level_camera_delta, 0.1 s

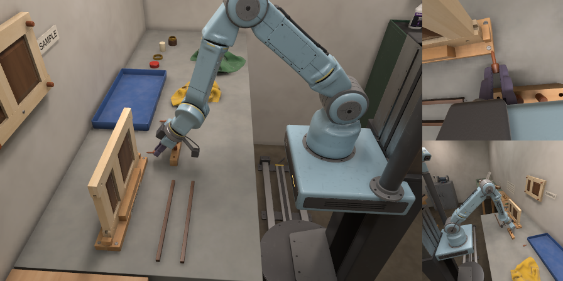R -159 698 794, -59 81 1, 1 0 100, 11. Base. Camera 745, 1 63 77, 100 -2 0

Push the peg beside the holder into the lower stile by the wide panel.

R502499470501503501489 B500500500
